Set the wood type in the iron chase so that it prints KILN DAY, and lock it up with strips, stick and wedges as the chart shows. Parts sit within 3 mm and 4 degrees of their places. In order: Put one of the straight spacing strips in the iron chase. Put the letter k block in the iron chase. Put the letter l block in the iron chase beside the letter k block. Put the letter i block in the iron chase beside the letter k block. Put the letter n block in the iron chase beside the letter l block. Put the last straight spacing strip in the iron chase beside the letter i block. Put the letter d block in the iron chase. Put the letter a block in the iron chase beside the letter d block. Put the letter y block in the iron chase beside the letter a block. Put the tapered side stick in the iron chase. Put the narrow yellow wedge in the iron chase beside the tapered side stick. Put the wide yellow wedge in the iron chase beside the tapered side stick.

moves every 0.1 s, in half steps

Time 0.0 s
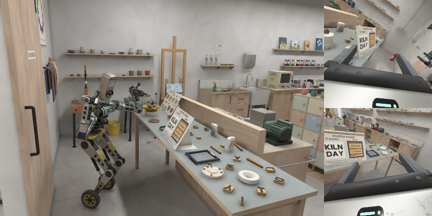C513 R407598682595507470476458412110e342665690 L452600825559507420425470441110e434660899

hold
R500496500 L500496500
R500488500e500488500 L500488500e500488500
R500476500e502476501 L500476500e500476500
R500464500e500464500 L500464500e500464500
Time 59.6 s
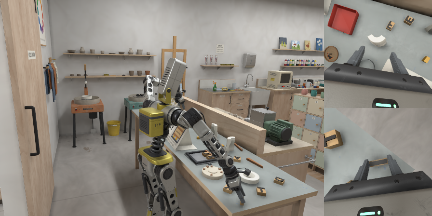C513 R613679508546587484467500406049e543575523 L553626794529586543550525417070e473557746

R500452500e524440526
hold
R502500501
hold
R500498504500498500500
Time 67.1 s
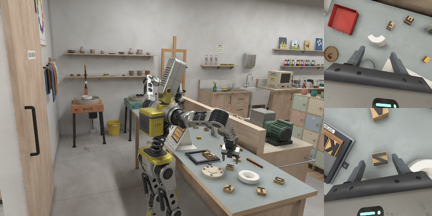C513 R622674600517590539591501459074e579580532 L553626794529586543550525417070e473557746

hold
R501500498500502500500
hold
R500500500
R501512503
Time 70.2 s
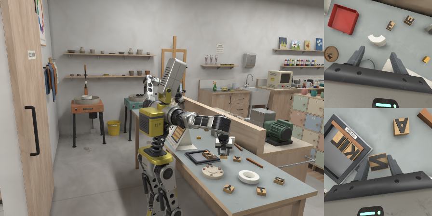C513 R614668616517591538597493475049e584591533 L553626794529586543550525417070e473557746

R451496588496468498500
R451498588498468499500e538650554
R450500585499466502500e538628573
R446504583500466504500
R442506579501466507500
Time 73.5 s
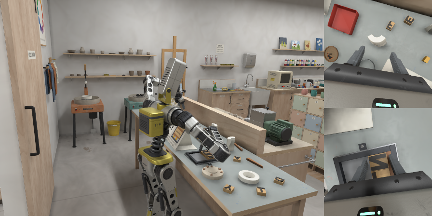C513 R587680656485590541593500536058e595642562 L553626794529586543550525417070e473557746

hold
hold
R500488500
R500466500
R507458499498502495500
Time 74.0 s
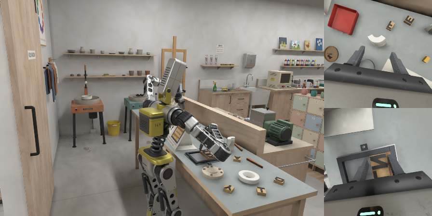C513 R587675656485590541593499536054e596641562 L553626794529586543550525417070e473557746

R521468496493506486500
R537480494488508477474
R551484494487510470500
R560484493487512466500
R563482490487512466500
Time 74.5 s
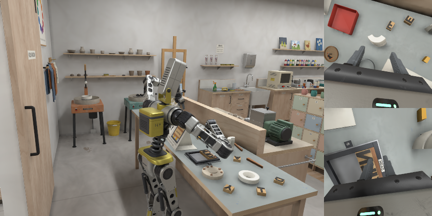C513 R597670654508594533594482529028e600638567 L553626794529586543550525417070e473557746

R570480489487512464500
R577480488489512465500
R587478490491514466500
R599474488494514465500
R607472490499512467500
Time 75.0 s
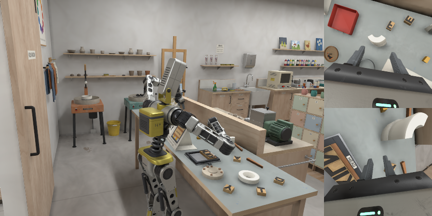C513 R622664651544588521586453520028e604634570 L553626794529586543550525417070e473557746

R611472490503510473500
R613474495508510482500
R614478499513506490500
R611484507520502500500
R607492514525500509500
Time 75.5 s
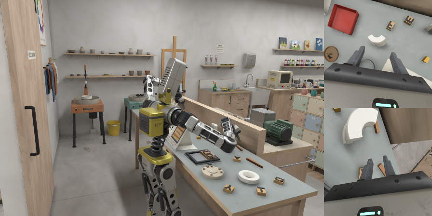C513 R652658651553580527582443509028e605630568 L553626794529586543550525417070e473557746

R597502527528498516500
R582514542530494522500
R558526552528492525500
R537534555527492527500
R519536556527492527500
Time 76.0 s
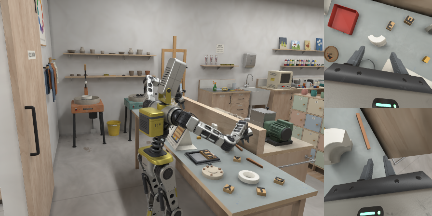C513 R669664662533581549592461502028e607631578 L553626794529586543550525417070e473557746

R505536554527490529500
R497536551527490529500
R495534546527490529500
R491532540525492528500
R492526534522492525500
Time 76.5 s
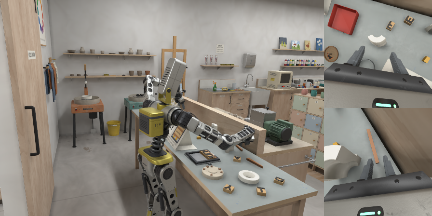C513 R668673675507573568599487504028e607635591 L553626794529586543550525417070e473557746

R492522523518492519500
R495516515511494514500
R497510507506498507500
R498502504503500503500
hold
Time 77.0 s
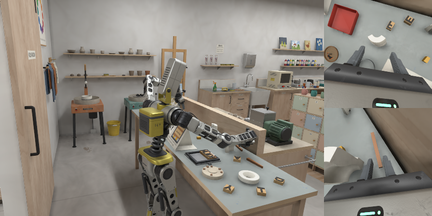C513 R667676677498567574600495506028e607635598 L553626794529586543550525417070e473557746

hold
hold
R501520507
R503536514501500498500
R500536515
R500522509
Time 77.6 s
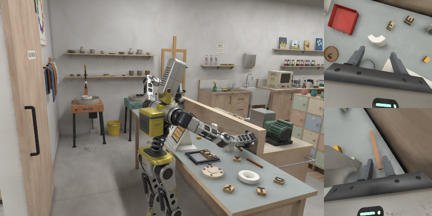C513 R667681680499567574600495507028e606636602 L553626794529586543550525417070e473557746

R500510504
hold
R500502500
R501502498498500499472
hold
